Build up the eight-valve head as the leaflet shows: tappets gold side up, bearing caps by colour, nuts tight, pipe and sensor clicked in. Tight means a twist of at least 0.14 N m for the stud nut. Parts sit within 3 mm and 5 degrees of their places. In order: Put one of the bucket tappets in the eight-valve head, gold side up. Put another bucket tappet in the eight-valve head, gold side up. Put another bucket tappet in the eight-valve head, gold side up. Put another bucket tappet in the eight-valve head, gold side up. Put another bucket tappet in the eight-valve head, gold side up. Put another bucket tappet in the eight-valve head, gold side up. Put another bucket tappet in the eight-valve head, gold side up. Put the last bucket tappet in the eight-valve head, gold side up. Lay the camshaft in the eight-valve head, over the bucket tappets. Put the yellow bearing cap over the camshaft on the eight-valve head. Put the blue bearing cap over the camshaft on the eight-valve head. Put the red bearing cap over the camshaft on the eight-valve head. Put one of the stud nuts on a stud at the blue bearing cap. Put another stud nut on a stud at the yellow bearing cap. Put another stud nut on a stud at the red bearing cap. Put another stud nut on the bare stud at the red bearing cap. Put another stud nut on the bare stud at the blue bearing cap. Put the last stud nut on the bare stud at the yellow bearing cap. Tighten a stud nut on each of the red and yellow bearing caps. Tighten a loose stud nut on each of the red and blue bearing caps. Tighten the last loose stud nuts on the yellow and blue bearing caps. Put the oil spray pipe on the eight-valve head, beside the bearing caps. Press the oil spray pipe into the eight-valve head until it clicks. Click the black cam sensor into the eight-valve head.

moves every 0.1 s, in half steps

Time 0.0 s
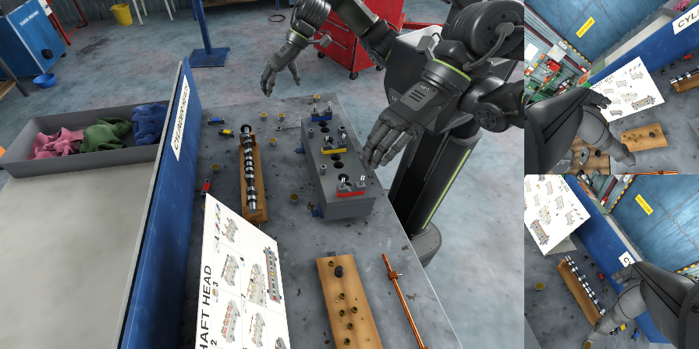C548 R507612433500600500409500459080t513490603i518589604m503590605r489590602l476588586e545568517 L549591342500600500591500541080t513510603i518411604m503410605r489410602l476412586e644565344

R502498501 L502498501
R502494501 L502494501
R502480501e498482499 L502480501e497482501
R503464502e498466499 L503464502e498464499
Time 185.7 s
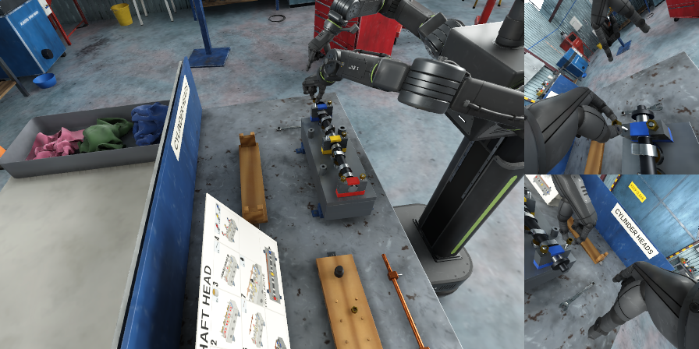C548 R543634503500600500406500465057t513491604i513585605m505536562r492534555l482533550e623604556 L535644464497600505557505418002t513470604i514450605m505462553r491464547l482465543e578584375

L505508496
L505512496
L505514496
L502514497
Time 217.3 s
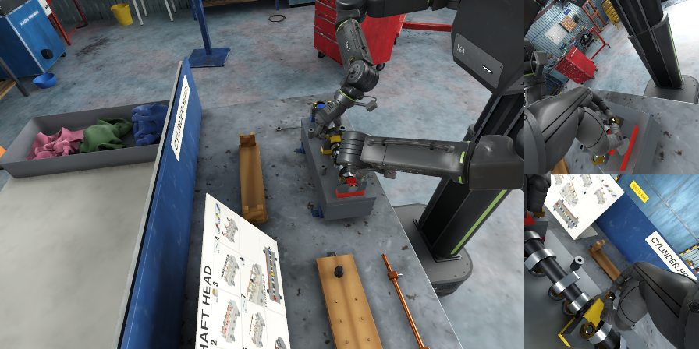C548 R538651420499600500404499472005t514526591i515549593m505537555r492535549l482535544e567585500 L555651377500600500451501413004t515474591i515451592m506462553r492464548l481465543e598581320

R502500501501458498500i500501500e504486519 L502500501499458502500t500501500
R502500501501410498500t500498500i500502500 L501500498499410502500t500502500i500498500
R503500499500378500500t500497500i500503500e506444538 L501498498500378500500t500503500i500497500e567478446
R504498501497366501500t500495500i499507500m500500502r500500501l500500501 L503498499502368501500t500503500i500496500
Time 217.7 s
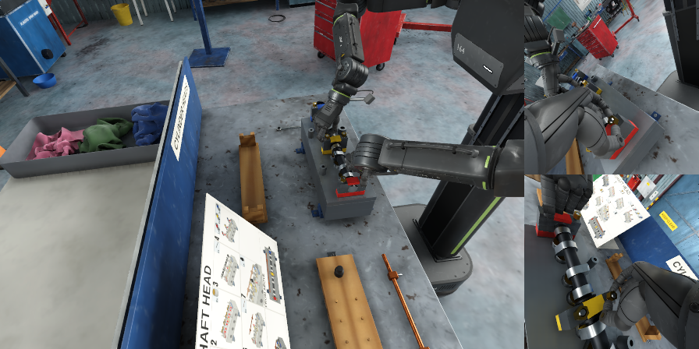C548 R539652420501600502427502431009t514523591i515552593m505537554r492536548l481535543e567581504 L555652376500600498495498400008t515476591i515448592m506463552r492464547l481465543e605580315

R502496501496378502500t500498500i499505499m500500505r500499504l501498502 L503496499502376501500i499497499
R493492500495396504500t500500499m500499506r500499503l501498503e496468492 L502496501503392502500i499497500m500500501r500500501l500500501
R491490496495408504500m500500505r500497503l500499502e502528501 L503494502504406501500m500501505r500500503l501501503e531484482
R493492496494410501500t500501500m500500504r500498503l500500502e506580506 L506496506504410501500t499500500m500501507r500501503e536518483
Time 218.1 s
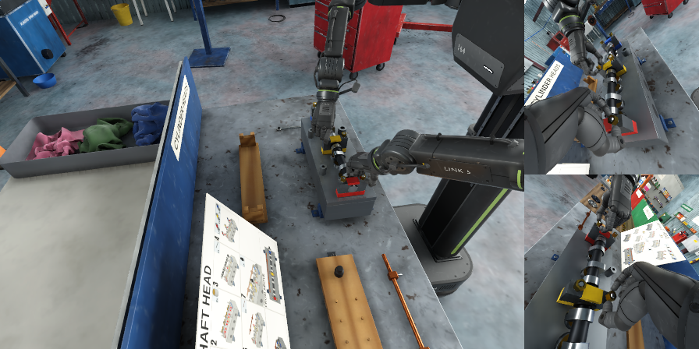C548 R538652420500600502472502404011t514522590i514556592m505536559r492534551l482533546e567574504 L555652376500600498548498412011t515477590i514444592m506463554r492464548l481465544e612575309

R501496498496396499500 L506496506504398501500m500501506r500502505l501501504e536552486
R504496501496384499500t500501501i500498500m500500502r500501503l501500504 L503496502502384501500t499498500i500502500m500500506r500502506l501501505e528562490
R508496498496368499500t501505500i501495500 L498494499501368506500t500495500i501505500r500501505l500501504
R508496498497360498500i501495500l500500502e486538392 L495494497500358507500
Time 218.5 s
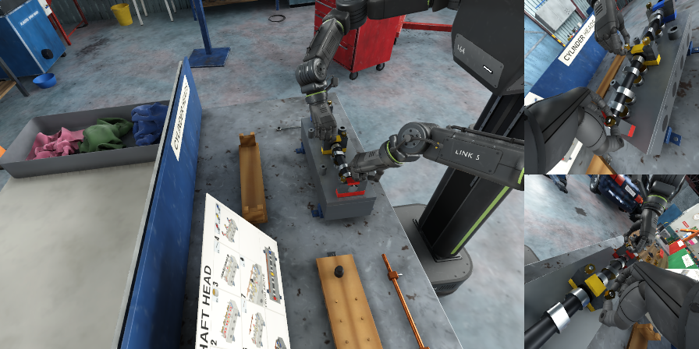C548 R538652420499600501541502409007t514525591i515553592m506537562r492534555l482533550e567587500 L556652376503600499593497463007t514475591i515447592m506464562r492467555l482467550e617583308

R508498498495382497500i500495500e486514395 L494494498502382508500i500504500
R506496499497422498500t500502500i500499500 L496494499502420508500i500500499
Rt500505497i501492496m500500499l500500499 L500494500499462504500t500501499i500503499
R504498501500494500500t502515491i504483489m500500497r500500498l500500498 L502496501499494502500t501489494i502512493m500500498r500499498l501500499
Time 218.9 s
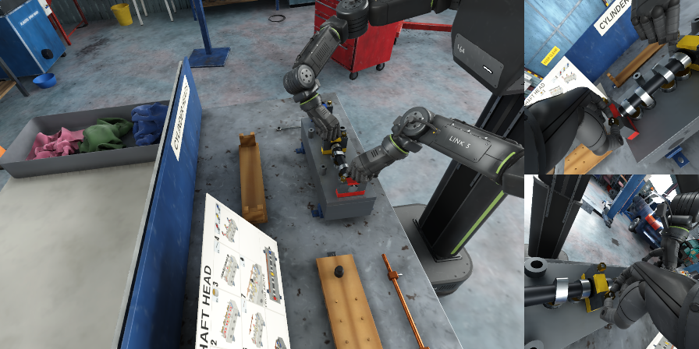C548 R538651419500600499575499434003t515527590i515550591m506537562r492534555l482533550e565589487 L555651376500600500600500505005t515474591i515450591m506464563r492466555l482467550e613589311

R503498502502542501500t503520487i505480485l501500498 L502498504498542499500t503479486i505520486m500500497r500500497l501500498
R501498503502588501500t502518489i504483488m500500497r500500497l501500498 L502500504498588499500t503476484i505521484
R501498506502618501500t501520488i504482487m500500497l501501498e514476598 L502500504498618499500t503479486i504518486m500500497r500500498l500500498e530458477
R501498506499628502500t500518489i504483489r500500498 L502500504500628500500t503479488i504519488m500500497r500500498l500500498
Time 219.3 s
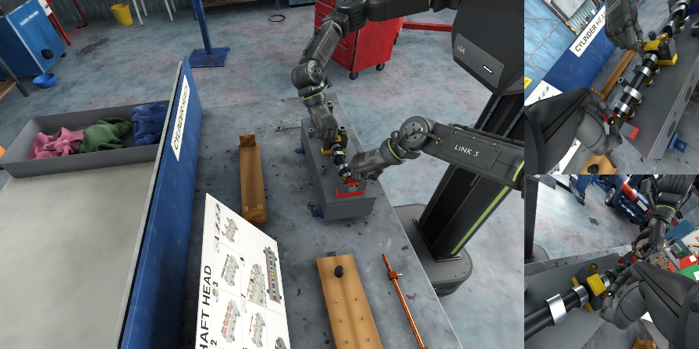C548 R538652419499600501539502408002t516528590i515549591m506537558r492534552l483533547e566588496 L555651376502600499592498460002t514472590i516451590m506464559r492466552l482467547e616585308

R501498506497624501500t500515492i503485492m500500497r500500498l500500498 L502500504503622502500t503482490i503517490r500500498e493442496
R504498505496612499500t499511494i502488494r500500498l500500498 L501498503503608502500t503486492i503515492m500500497r500500498l501499498
R504498505496600499500t499508495i502491495m500500497r500500498 L499498502502596504500t503490494i502512494r500500498
R507498504496592499500t498506497i500493497r500500498l500500498e497440498 L499498502502590504500t503493497i501509496m500500497r500500498l500500498
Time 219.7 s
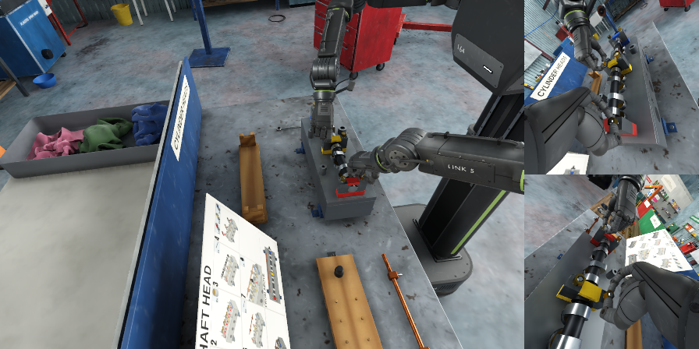C548 R537652420500600502477502403003t516528590i518549592m506537555r492534550l482534545e567577504 L555651376501600499553498415002t514472590i515450591m506464555r492466550l483466545e615578308

R509498504497596501500t499504498i498495498m500500498r500500498 L499498502502596501500t502496498i501507497r500500498l500500498
R508498503497604501500m500501499r500501498l500501499 L499498504502606501500t501497499i501505498m500499498
R503498502496616502500t500502499 L501498506503618499500t501498499i501505498r499499499l500499499
R502496501497632505500t501502499i501494497e497564476 L506498506504630501500t500498499e424526555
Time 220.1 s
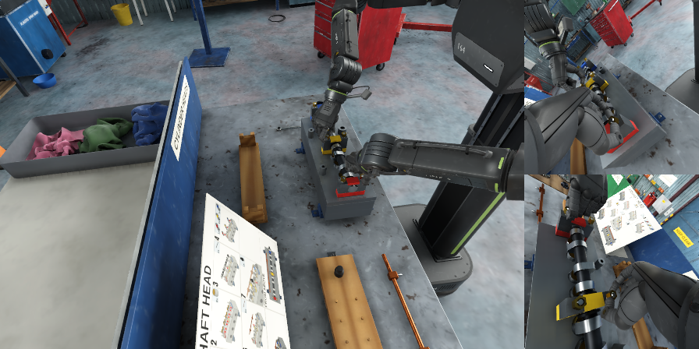C548 R538652420502600502428503431003t514528590i516550592m506538553r492534548l482534543e567578505 L555652376500600498496498400003t516472590i515450591m506463553r492466548l482466543e608580312

R499494502497624505500t501501500i500497499 L506496506504622501500t500498499i501503499e421514560
R502494501497592505500t500501500i499500500l500499500 L504496505503590499500t500499500i500501500r501501500l500501500
R502494501497534505500t500499500i500501500m500499500r500499500 L503496502501532498500t500501500i500499500
R502496501499460502500i500503500e504486519 L502498501500460500500t500501500i499498500
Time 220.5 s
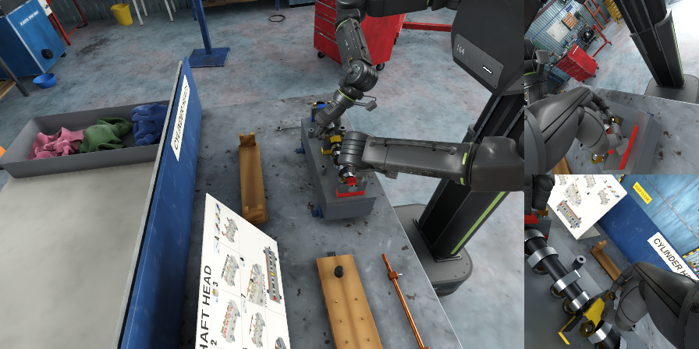C548 R538652420500600500406500467005t514526590i515551592m506537553r492534548l482534543e567584500 L555651377500600500456500410005t515474591i515450592m506463553r492467548l482467543e599582319

R500498500499404502500t500499499i500503500 L502498501500404500500t500502500i500497500
R503498499500374500500t500498500i500503500e505440532 L501498498500374500500t500502500i500497500e569478447
R504498501497370501500t500496501i500504500 L501498498502370501500t500503500i500496500
R500494500496382502500t500497500m500500503r500500502l500500501 L501496498502382501500i499497500m500501504r499500503l501501502
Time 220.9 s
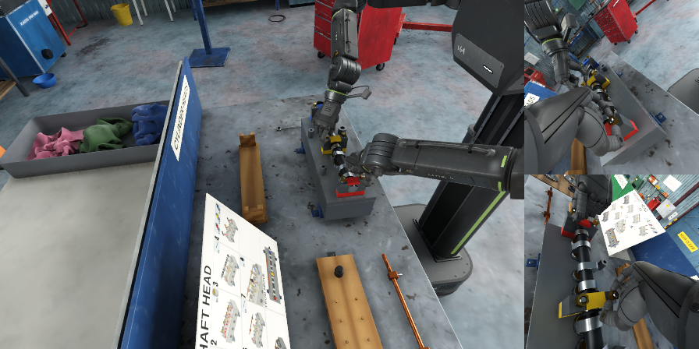C548 R539652420502600502445503416010t514523590i515555592m506537553r492534548l482534543e567577505 L555652376500600498519498402009t515476590i515446592m506463553r492467548l482467543e608579312

R494492498495400504500t500499500m500500504e496478492 L502496501503398502500t499501500m500500505l500500504
R491490496495412504500m500500505r500501504l500499504e502540504 L502496504504410501500m500500505r499499504l500500503e530490484
R495494497494410501500i499500499m500500505r500500503e506588506 L506496506504410501500m500500505r500499503l500500502e534522485
R502496501496396499500m500500505r500499503 L506496506503398502500m500501504r500500502l500500501e536552486
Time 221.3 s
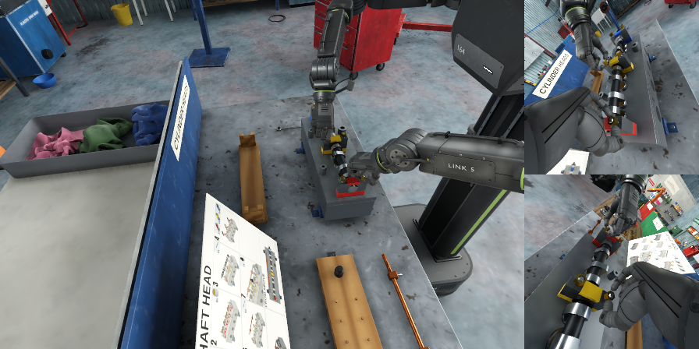C548 R538652420499600502487502401010t514523590i515556592m506536559r492534552l482533547e567578504 L555652376501600499560498420010t514477590i514444592m506463559r492466552l482467547e614577308

R506496499496382499500t501502500i500496499r499500504l501500503 L503496502501382503500t500497500i500503500m500500503r500500503l500500503
R508496498496366499500t501505500i501495500 L498496499501366506500t500495500i501505500
R507498497497362498500e487534390 L495494497501360506500i501505500
R507498497497390498500i500497500r500500501l500500501 L494492498502388508500i500501500
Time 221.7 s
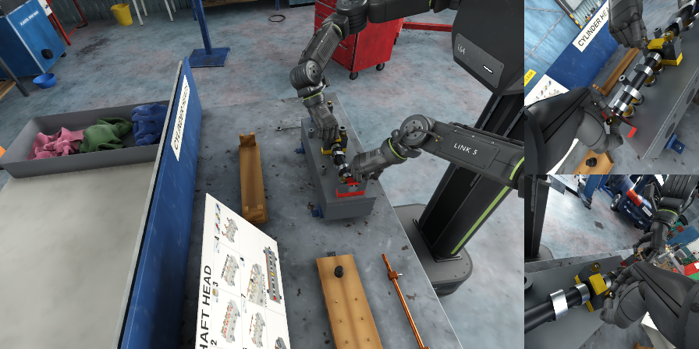C548 R538652419499600501560501420005t515527590i515552592m506536562r491534555l482533550e566589495 L555652376502600500599498485004t514473591i515448592m506463562r492466555l482467550e616586309

R506496499497430498500t500501499i500496498e490494428 L497494498501428506500
R504496501498470499500t501512493i502486492m500500498r500500498l500501498 L500496500499468504500t501498498i501506497
R503498502500502500500t503522486i505480485m500500497l501500498 L502496501499502502500t502486492i503516491m500500498r500500498l501500498
R502498504502550501500t504524484i503479484r500500497l501500498 L502498504500552500500t503477484i505522484m500500497
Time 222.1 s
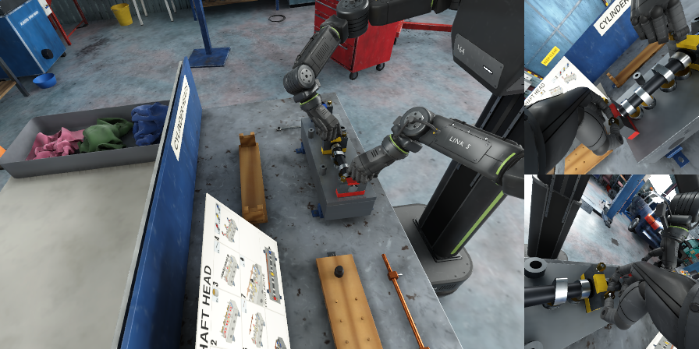C548 R538651419501600499573499431002t515528590i519549590m506537560r492534554l482533548e565588487 L555651376500600500600500502003t514473591i516452591m506463561r492466554l482467549e613590311

R501498503502594501500t503522485i499482487m500500497l501500498 L502500504498596499500t503477484r500500497
R499498504502622501500t503521487i502482488r500500498 L502500504500620500500t503480487i503518488m500500497l501500498e529456478
R498500503499630502500t502518489i503484490m500500497r500500498l500500498 L502500504500628500500t503483490i503515491r500500498
R501500503497620501500t501514492i502487493r500500498l500500498 L502498504502618501500t503485491i503515492m500500497r500500498l500500498e488448499
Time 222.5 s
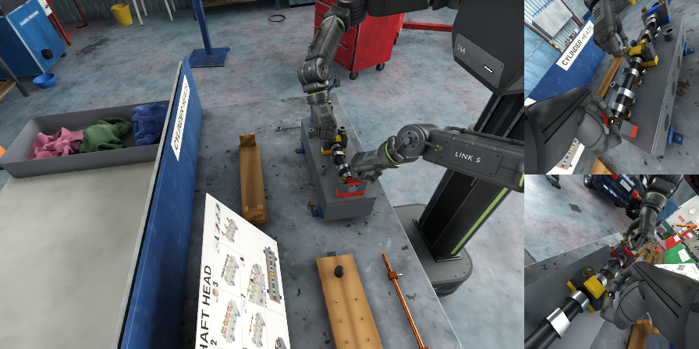C548 R538651420499600502517502402002t516528591i515549591m506537557r492534551l482533546e567584500 L555652376502600499581498442002t513472590i515450591m506463558r492466552l483467547e617583307

R501500503496606499500t500510494i501490495m500500497r500500498 L501498503503604502500t503489494i502513494r500500498l500500498
R502500504496594499500t499507496i501493497r500500498l500500498 L499498502502594504500t503493496i502510496m500500497r500500498
R505500503496590499500t499505497i501495498m500500498r500500498e498448499 L499498502502590504500t503495497i501508497r500500498l500500498
R507500504498594499500t499504498i501497499m500501498r500501498l500501499 L501498503502596501500t502497498i500506497m500500498r500499498l500499498
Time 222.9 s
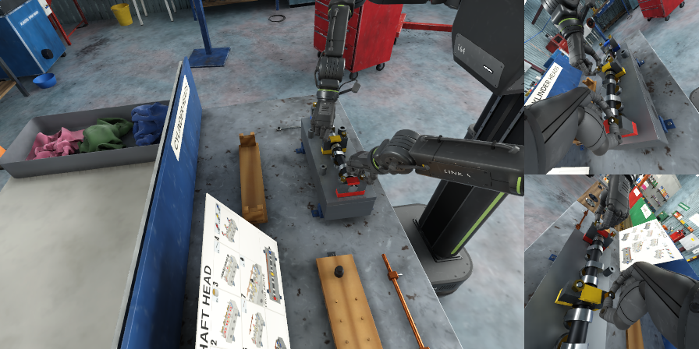C548 R538652420500600502464501407003t516528590i515550591m506537554r492533549l482533544e567572503 L555652376500600499540499408003t515472590i515450592m506463554r492466549l482467544e614579309

R506498502497604501500t499504498l500501499 L501498506502606501500t501498499i500505498m500499498l500499499
R503496502496618502500t500505498i501493497 L503496507503618499500t500499499i500504498m500499500l500499500e435518543
R499494502497634505500t501507497i502490495r500501499l500501499 L506496506503632499500t500497499i501506498r500499500l500499500
R499494502497622505500t501503499i501495498e493552457 L504496505504620498500t500498499i501503499e421506560
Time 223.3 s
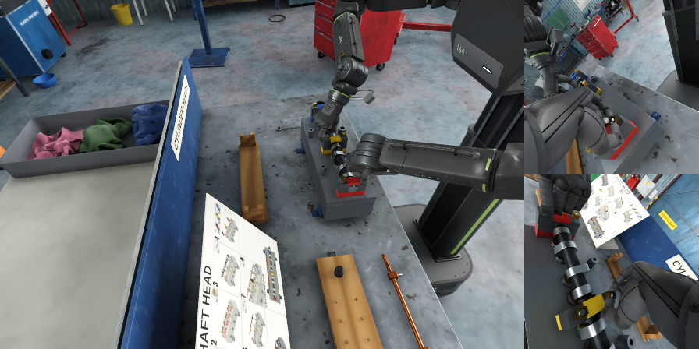C548 R538652420501600501415502447002t515529589i516550592m506538553r492535548l482534543e567580504 L555652377500600499476499403004t515473590i515451591m506462554r492465548l482466544e605582314

R501494503498588506500t500499500i500501500r500499500l500500501 L505496503504588498500t500499500i501500500m500501500r500501500l500501500
R500496500499526504500i499502500r500499501l500499501 L503496502503526499500t500501500i500499500r500501500l500501500
R500498500502452501500t500499499i499503500 L502498501500452500500t500501500i499498500
R503498499500400500500t500499499i499503500e508462539 L503498499500398500500t500502500i499498500e557486454
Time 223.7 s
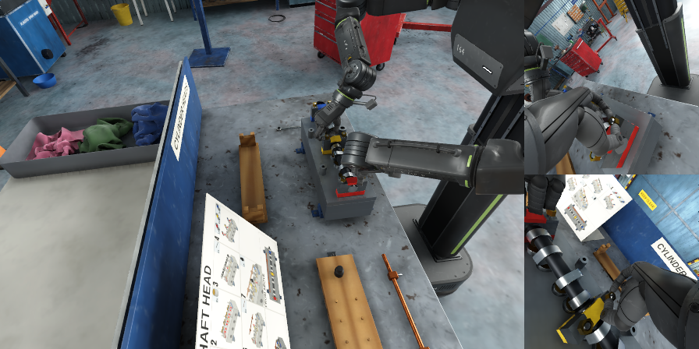C548 R538652420500600501411500455006t515526590i515552592m506538553r492534548l482534544e567583501 L555652377500600500467500405005t515474591i515449592m506463554r492466548l482466544e601582318

R504498501500372500500t500498500i499504500 L501498498500372500500t500503500i499497500
R504496501498370499500t500497500i500503500 L501496498502370501500i500496500m500500501r500500501l500500501
R497494501497384501500i500502500m500499503r500500502l500500501 L500496500503384502500m500500504r500500502l501501503
R491492499495402504500t500499501m500499506r500500503l501499502e497490493 L502494501503400502500t499501500i500498500m500500505r500499504
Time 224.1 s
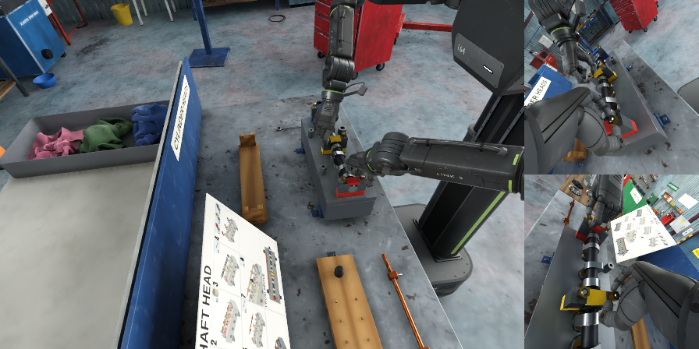C548 R539652420501600503460503408010t514523589i515556592m506537554r492534549l481534544e567573504 L555652376500600498535498406010t515477591i515445592m506463556r492466550l482467545e611578310

R489492498492414504500m500499507r500499503l501499504e505556511 L504496505504412501500m500500505r500500503l500500502e527492484
R497494498494410501500r500501504e509604511 L506496506504408501500m500500504l500500503e534526485
R502496501496394499500m500500504r500500504 L506498506502396501500m499500503r500500502e531552489
R506496502497380498500t500503500i500496500l500500503 L502496501501380503500t500497500i500504500m499500502r500500503l500500503
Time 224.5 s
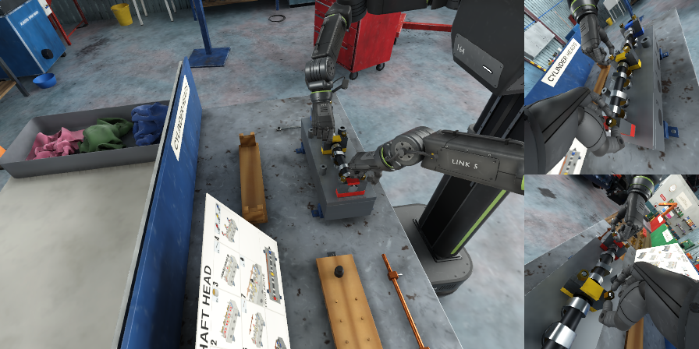C548 R538652420500600502511502401010t514523590i515556592m506536561r492534554l482533548e568583504 L556652376503600499577497436010t514477591i515445592m505463561r492466553l482467549e616580307

R507498500496364499500t500505500i500495500 L497494498501364506500t500495500i500505500
R507498497496364499500i500495500e483528388 L495492497503362507500i500505500m500500501
R507498497497394498500i500499499 L496492499502392508500i500501500
R506496499497434498500t500498500i500498499e491492431 L498494499501432506500
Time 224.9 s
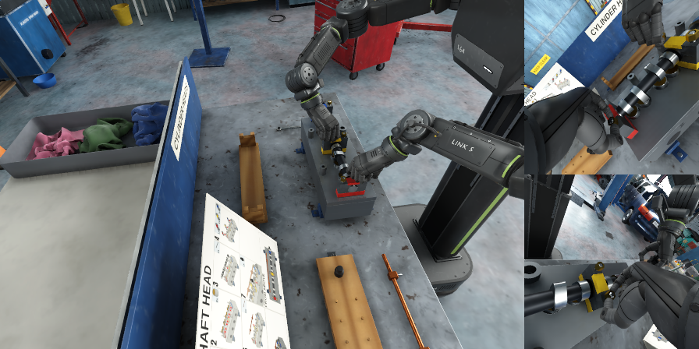C548 R538652419500600500567500425004t514527591i515552592m506536562r492533555l482533550e566590490 L555652376501600500600499493005t514473591i515448592m505464562r492466555l482467550e615589310

R504496501498472499500t501509494i502488493m500500499r500500499l500500499 L502496501499472504500t500496497i501507496
R503496502501508503500t503519487i505480486m500500497r500500498l501500498 L502498501499508502500t502485491i504517490m500500498r499500498l500500498
R502498504502556501500t504524483i506478482r500500497 L501498503498556499500t504477484i506522483m500500497l501500498
R501498506502598501500t503522486i505480485m500500497l501500498 L501500503498598499500t503481488i504517488r500500497
